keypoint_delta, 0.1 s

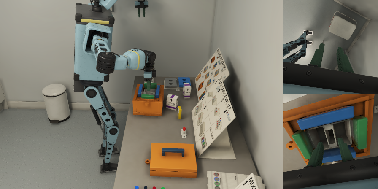R 29 890 1572, 2 100 -1, 13 1 99, 36. L -14 679 2455, 1 100 0, 99 -1 13, 32. Base. Camera 1036, -1 51 86, 100 2 0

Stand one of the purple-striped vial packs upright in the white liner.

R527469495490500480503500522 L500500500 B500500500
